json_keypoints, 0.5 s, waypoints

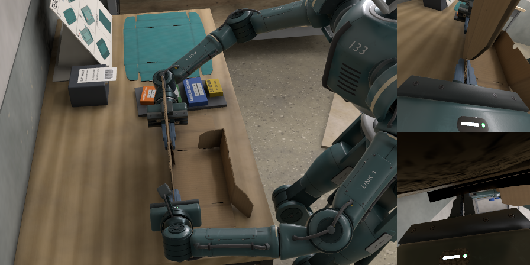R 546 -55 30, 2 95 -32, -100 2 0, 5. L 553 143 41, -2 -95 -32, -100 2 2, 3. Base. Camera 587 1024 970, -8 -76 -64, -99 12 -2
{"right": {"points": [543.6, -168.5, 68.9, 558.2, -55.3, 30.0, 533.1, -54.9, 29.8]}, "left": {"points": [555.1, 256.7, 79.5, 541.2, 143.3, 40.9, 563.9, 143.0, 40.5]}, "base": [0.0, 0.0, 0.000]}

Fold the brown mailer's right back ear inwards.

{"right": {"points": [542.7, -170.0, 69.5, 567.6, -57.1, 30.5, 523.2, -56.1, 30.2]}, "left": {"points": [554.8, 256.5, 77.5, 543.0, 143.1, 38.9, 563.0, 142.9, 38.6]}}
